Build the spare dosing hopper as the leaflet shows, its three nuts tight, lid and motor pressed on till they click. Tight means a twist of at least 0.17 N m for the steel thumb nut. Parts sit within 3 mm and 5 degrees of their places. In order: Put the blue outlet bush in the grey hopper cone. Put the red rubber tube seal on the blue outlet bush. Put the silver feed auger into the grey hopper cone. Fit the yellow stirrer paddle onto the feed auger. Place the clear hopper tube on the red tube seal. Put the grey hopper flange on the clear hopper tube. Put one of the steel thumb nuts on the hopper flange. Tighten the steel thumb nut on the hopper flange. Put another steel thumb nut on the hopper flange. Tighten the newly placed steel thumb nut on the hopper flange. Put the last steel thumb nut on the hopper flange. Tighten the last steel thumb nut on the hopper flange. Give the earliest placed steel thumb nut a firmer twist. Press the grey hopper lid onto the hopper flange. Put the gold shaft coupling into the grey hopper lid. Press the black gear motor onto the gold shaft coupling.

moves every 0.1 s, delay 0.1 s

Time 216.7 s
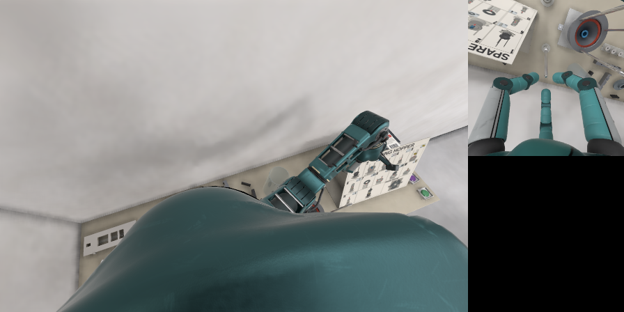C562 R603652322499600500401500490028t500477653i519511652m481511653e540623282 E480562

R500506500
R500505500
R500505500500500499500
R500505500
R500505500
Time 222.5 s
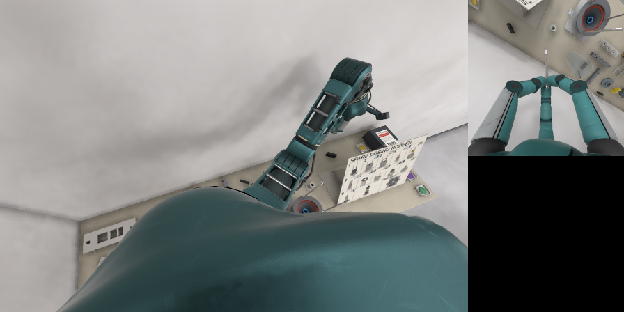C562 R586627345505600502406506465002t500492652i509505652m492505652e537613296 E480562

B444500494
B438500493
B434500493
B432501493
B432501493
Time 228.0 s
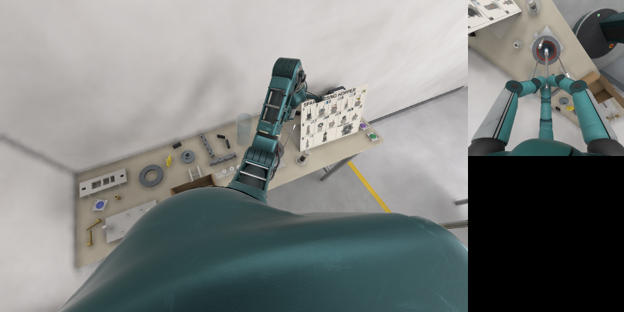C562 R549638367501600500422501437002t500492652i509505652m492505652e516618304 E480562

R500510500
R500500501500500500500
hold
hold
hold
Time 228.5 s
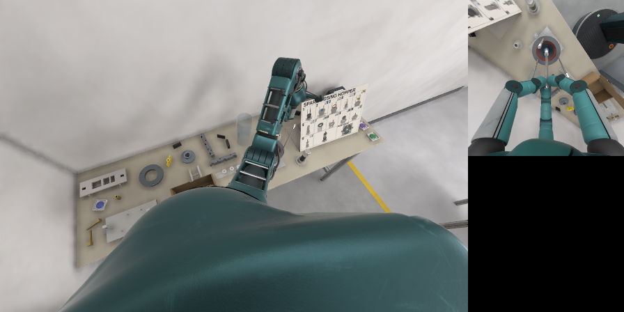C562 R549638367501600500422501437002t500492652i509505652m492505652e516618305 E480562

hold
R500498498500500500500
R500498499
R500493500
R500488500
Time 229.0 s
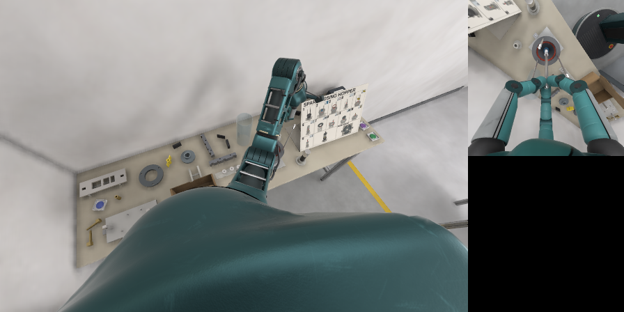C562 R549638367501600500422501437002t500492652i509505652m492505652e516618305 E480562

hold
R500500499
hold
hold
hold
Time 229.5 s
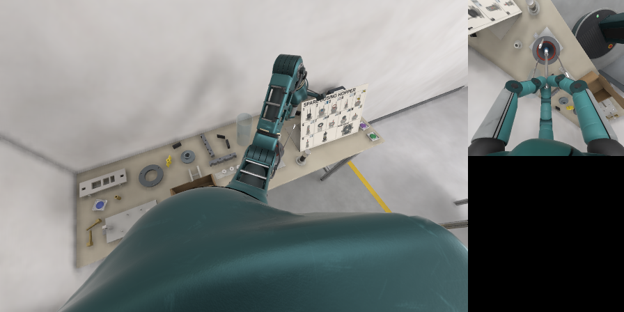C562 R549636367501600500422501437002t500492652i509505652m492505652e517617305 E480562

R500500500500500501500
R500501500501500501500
hold
hold
R499499500
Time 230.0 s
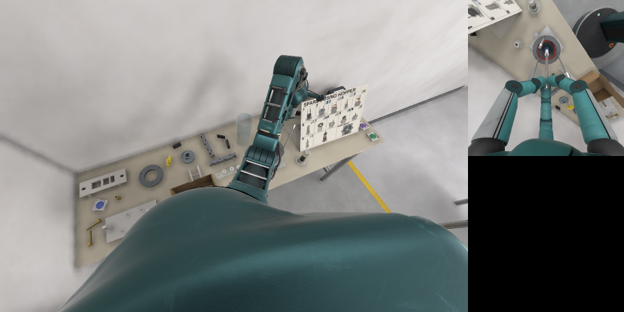C562 R549637367500600500422500437002t500492652i509505652m492505652e517617305 E480562

hold
hold
hold
R500500500
R499502500
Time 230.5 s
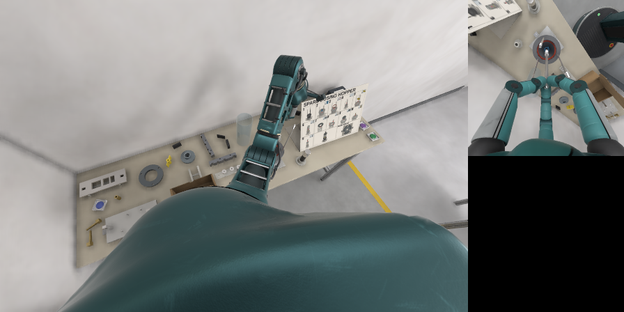C562 R549636367500600501422500437002t500492652i509505652m492505652e517617305 E480562

R498504499
R498505499
R499505500
R500505500
R500506500
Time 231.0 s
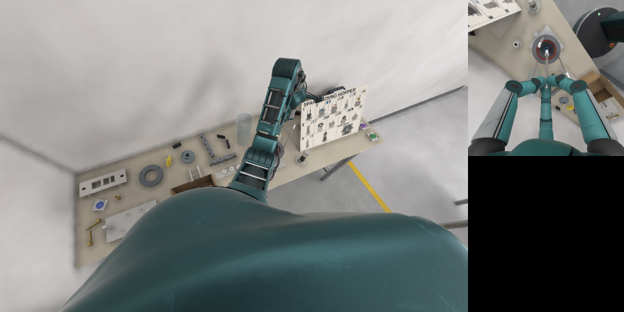C562 R548638367500600501422501437002t500492652i509505652m492505652e516618304 E480562

R500508500
R500500500
hold
hold
hold
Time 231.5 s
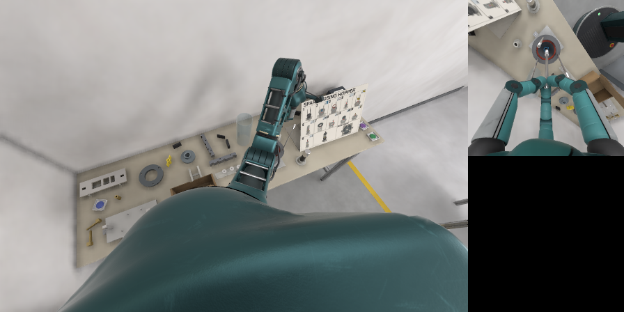C562 R548638367500600501422500437002t500492652i509505652m492505652e516618304 E480562

hold
hold
R499491499
R500486500
R500491501
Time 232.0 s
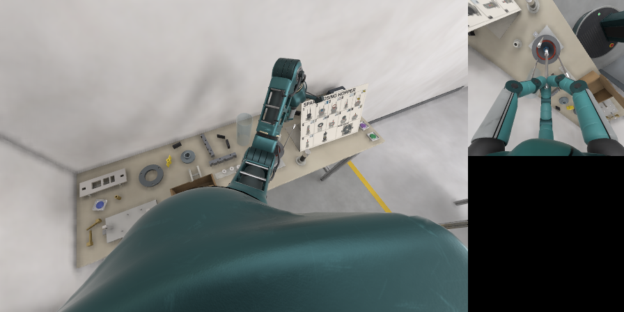C562 R548637367500600501422500437002t500492652i509505652m492505652e516618305 E480562

R500501500
hold
hold
hold
R500501500
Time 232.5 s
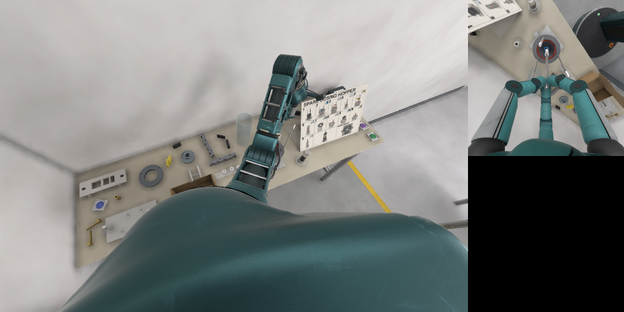C562 R548636367500600501422500437002t500492652i509505652m492505652e516617305 E480562

R501503500
R501505499
R500505499
R500505499
R500505500
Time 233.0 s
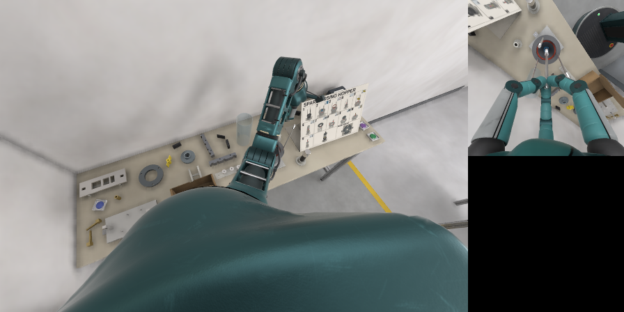C562 R549638367500600500422500437002t500492652i509505652m492505652e516618304 E480562

R500505500
R500505500
R500505500
R500505500
R499505499
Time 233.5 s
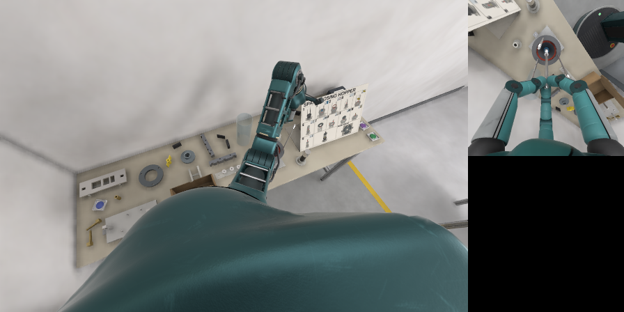C562 R549641367500600501422500437002t500492652i509505652m492505652e516619303 E480562

R499505499
R500505500
R500505500
R500505500
R500504500
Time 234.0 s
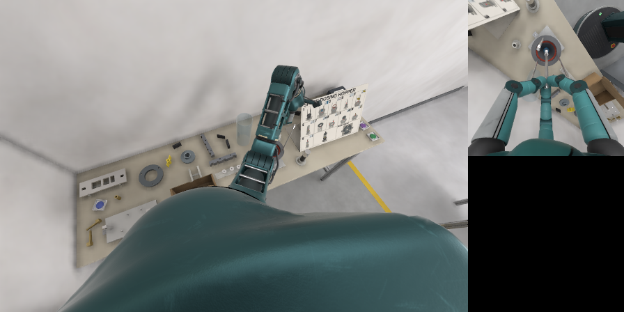C562 R549644367500600500422500437002t500492652i509505652m492505652e516620302 E480562

R500504500
R500505500
R500506500t500514492i480489486m520490486
R500505499i480489486m520490486
R500505499i480489486m520490486
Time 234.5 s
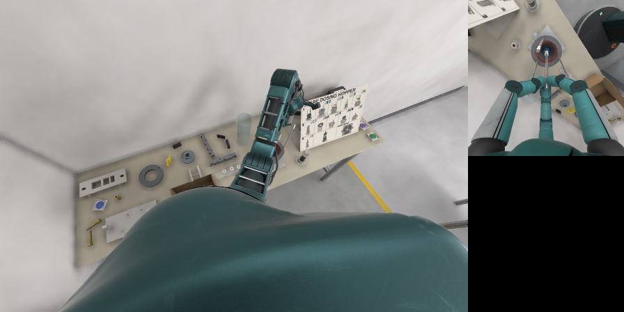C562 R549647367500600501422500437002t500492652i509505652m492505652e515621301 E480562

R500505500i480490486m520490486
R499504500i480490486m520490486
Ri480490486m520490486
Ri480490486m520490486
Ri480490486m520490486
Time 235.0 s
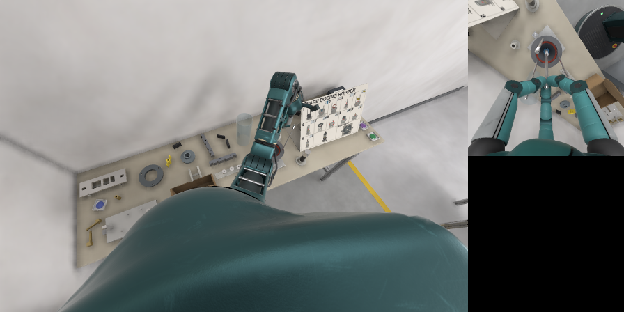C562 R549648367500600501422501437002t500492652i509505652m492505652e515622301 E480562

Rm520490486
R500500500
R500500500
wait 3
R500500500
hold
hold
Rt500510495i485492491m515492491
Rt500503499i496498498m505498498
Rt500499500i501500500m499500500
Rt500499500m499501500
Rt500498499i501501499m499501499
Rt500498499i502501499m498501499
Rt500493500i506503500m495503500
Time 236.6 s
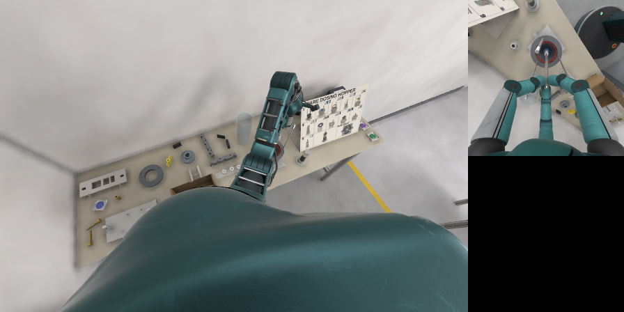C562 R549648367500600501422500437006t500489652i511506652m490506652e515622301 E480562

hold
Ri503502501m496502501
Rt500498500
hold
hold
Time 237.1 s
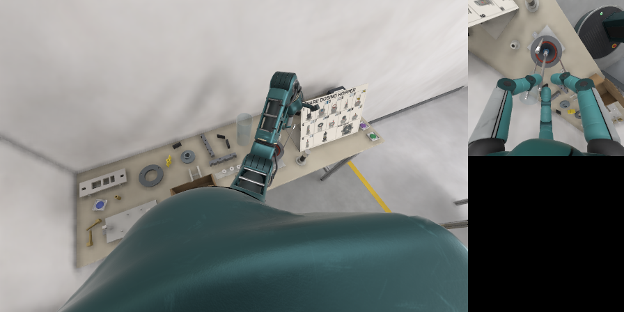C562 R549648367500600501422500437019t500483652i516509652m485509652e515622301 E480562

hold
hold
hold
hold
hold
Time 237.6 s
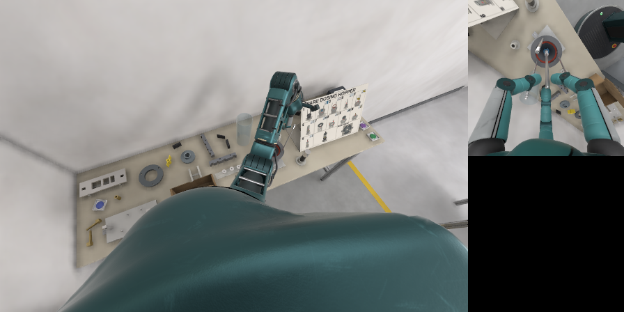C562 R549648367500600501422500437019t500482652i516509652m485509653e515622301 E480562

hold
hold
hold
hold
hold
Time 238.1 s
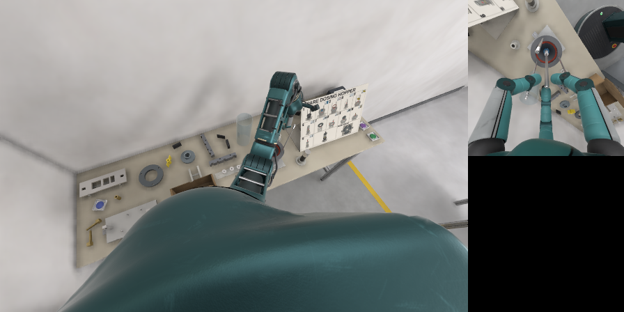C562 R549648367500600501422500437019t500482652i516509652m485509653e515622301 E480562

hold
R500489500
R499478498
R498470487
R496470474500500499500
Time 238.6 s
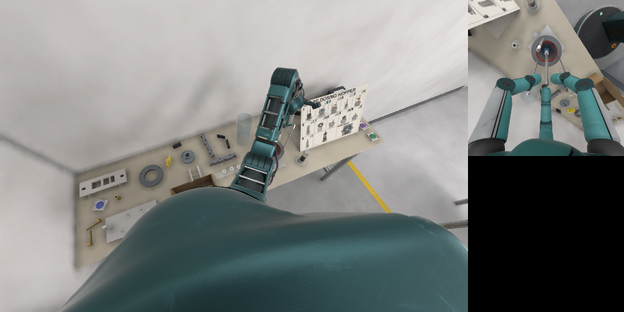C562 R548644367500600501422501437019t500482652i516509652m485509653e516620302 E480562

R496475461500500498500
R494483453500500497500
R485496457499502496500
R476508466498504495500
R474514479497504496500
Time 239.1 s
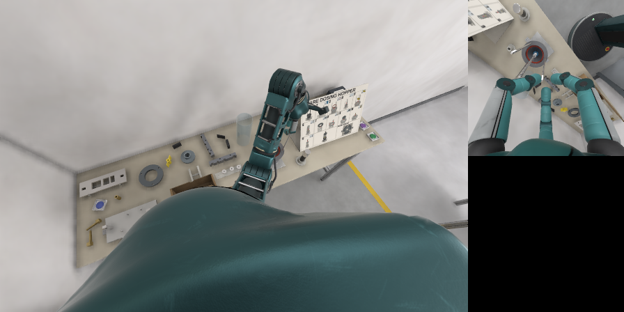C562 R545633348505600502422505438019t500482652i516509652m485509653e513627296 E480562

R479513489497503498500
R488508496
R497504499498500500500
R501501500499500500500
hold
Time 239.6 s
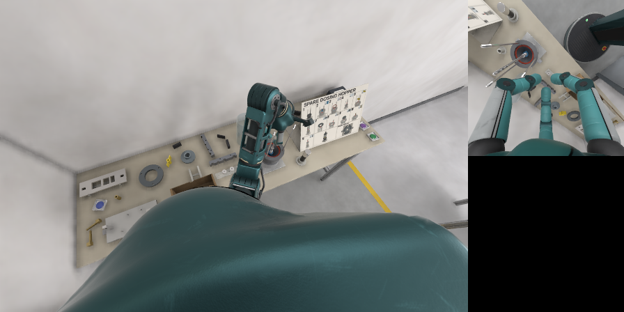C562 R537638342509600498420506441019t500482652i516509652m485509653e507632290 E480562

B501500501
B509500509
R499500500 B523500524
B538501540
B549502553
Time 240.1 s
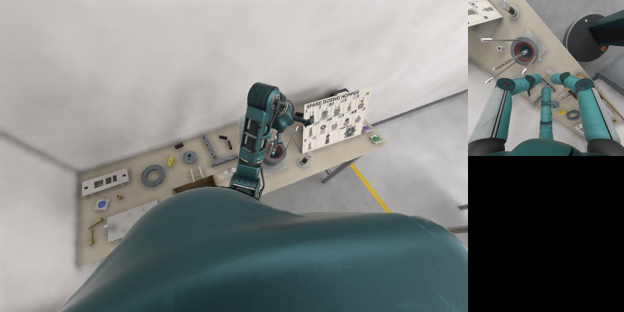C561 R536638343509600499420506441019t500482652i516509652m485509653e506632293 E480562

R495502507 B556503560
B557503560
B553503554
B543502543
R502498495 B529501529
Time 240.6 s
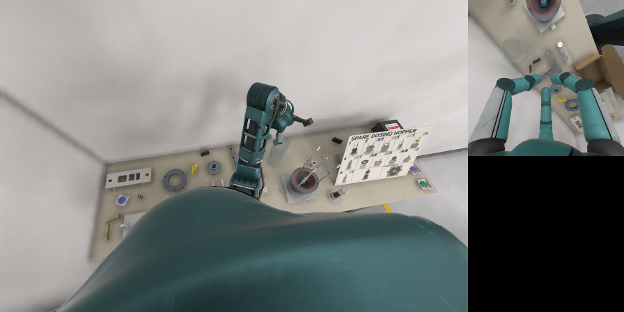C562 R536638341509600498420506441019t500482652i516509652m485509653e507632289 E480562

B513501511
R504499495 B510500494
B521500478
R502500499 B537499465
B549498455
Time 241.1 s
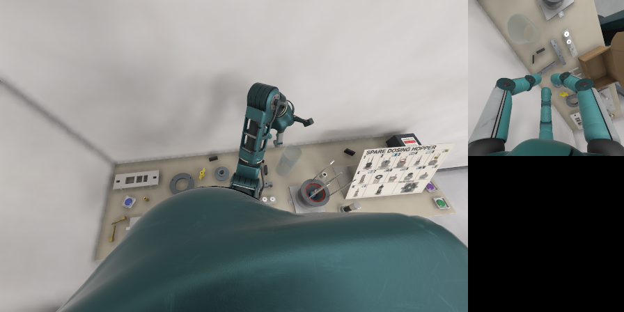C561 R536638343509600499420506441019t500482652i516509652m485509653e506632293 E480562

B556498449
R499502507 B558498449
R502500500 B553498453
B543499460
B529499473
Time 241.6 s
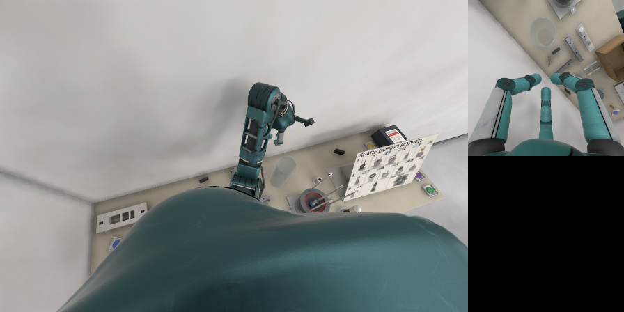C562 R537638341509600498420506441019t500482652i516509652m485509653e508631289 E480562

B513500487
R498498497
hold
hold
R501500500
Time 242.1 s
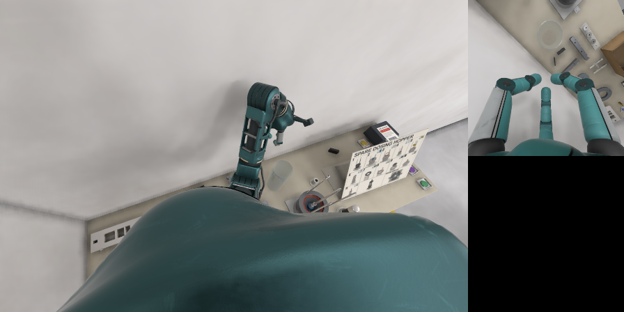C562 R537638342509600498420506441019t500482652i516509652m485509653e507632291 E480562

hold
hold
hold
hold
R490506495501500499500
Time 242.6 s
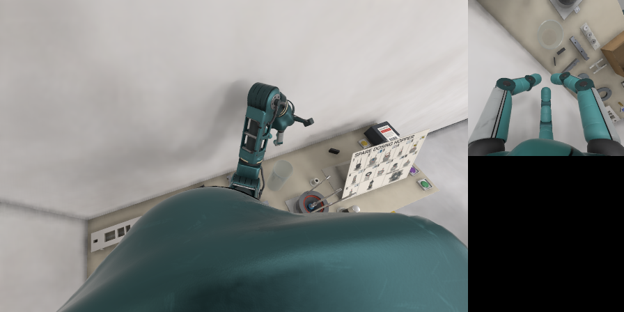C562 R537638342509600498420506441019t500482652i516509652m485509653e507632290 E480562

R480515492501500498500
R469523489501500497500
R462528487502500497500
R459531484503499497500
R458531482503499497500
